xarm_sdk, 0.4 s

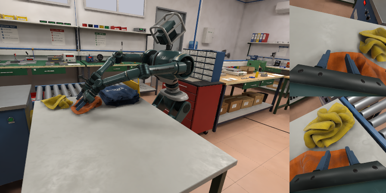R 710 -176 842, 62 -19 -76, -28 -96 1, 48. L 746 25 843, 72 -6 -70, -8 -100 0, 47. Base. Camera 871 1061 1274, -49 -81 -33, -86 50 6
right.set_servo_cartesian([709.8, -176.5, 841.9, 179.1, -40.2, -15.8])
right.set_gripper_position(368)
left.set_servo_cartesian([745.6, 25.0, 843.3, 179.9, -46.0, -4.5])
left.set_gripper_position(365)
base.move(0.0, 0.0, 0.0)

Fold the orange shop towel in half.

right.set_servo_cartesian([709.0, -176.2, 834.2, 179.1, -40.2, -15.8])
left.set_servo_cartesian([746.8, 24.0, 835.6, 179.9, -46.0, -4.5])
